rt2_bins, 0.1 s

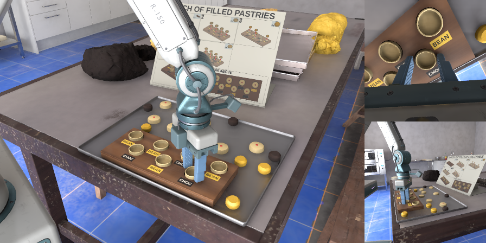R 464 -126 36, 1 0 -100, -22 -97 0, 42. Base. Camera 107 -513 477, 55 65 -52, 76 -65 0

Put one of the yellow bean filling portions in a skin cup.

0 128 128 133 128 128 128 158 128 128 128
